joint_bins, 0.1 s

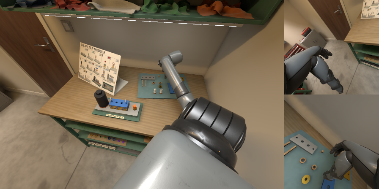R joints -1 37 33 92 19 -76 23, 428 -692 104, 0 1 -100, 64 -77 0, 67, tips 17 5 124, 27 88 125, 6 88 125, -13 40 66. L joints 20 47 -6 128 39 -97 36, 542 272 254, 0 0 -100, -100 0 0, 96, tips 17 13 122, 29 -106 123, 6 -107 125, -18 -107 121. Torso joints 730. Base. Head -48 48. Camera 103 -59 623, 45 -50 -74, -74 -67 0

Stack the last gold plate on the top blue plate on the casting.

129 135 133 113 137 135 117 178 128 128 128 128 128 128 128 128 128 128 128 128 128 128 128 128 128 128 128 255 128 128 128 128 128 128 128 128 128 128 128 128 128 128 128 128 128 128
